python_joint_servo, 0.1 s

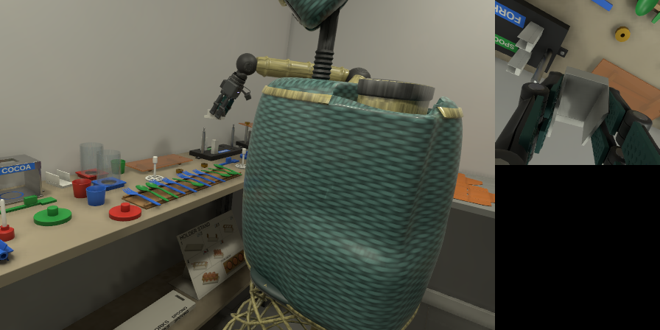R joints 147 67 50 125 -81 -68 -144, 648 -306 235, 44 15 -89, -30 95 1, 39. Torso joints 539. Base. Camera -316 749 404, 57 -77 -26, -78 -61 10
arm.servo_j([2.569, 1.163, 0.874, 2.173, -1.412, -1.180, -2.514])
arm.gripper.move(0.039)
torso.move(0.539)
base.move(0.000, 0.000, 0.000)

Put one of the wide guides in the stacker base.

arm.servo_j([2.549, 1.179, 0.832, 2.083, -1.445, -1.171, -2.568])
arm.gripper.move(0.029)
